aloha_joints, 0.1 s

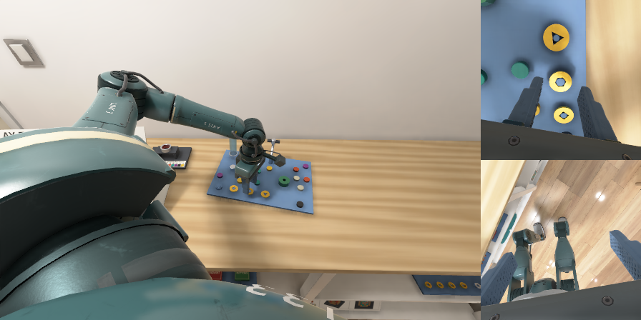R joints 136 46 -106 109 -55 97 -119, 372 -188 396, 0 0 -100, 0 -100 0, 110. L joints 86 68 -110 104 -98 67 -36, 412 352 52, 0 0 -100, -97 -26 0, 42. Torso joints 400. Base. Head 46 42. Camera 87 60 555, 52 54 -67, 72 -69 0
[1.493, 1.181, -1.917, 1.822, -1.713, 1.173, -0.631, 0.39, 2.365, 0.805, -1.845, 1.908, -0.961, 1.696, -2.077, 1.00, 0.400, 0.000, 0.000, 0.000, 0.804, 0.732]

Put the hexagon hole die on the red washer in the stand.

[1.484, 1.177, -1.919, 1.815, -1.716, 1.163, -0.632, 0.39, 2.365, 0.805, -1.845, 1.908, -0.961, 1.696, -2.077, 1.00, 0.400, 0.000, 0.000, 0.000, 0.803, 0.732]
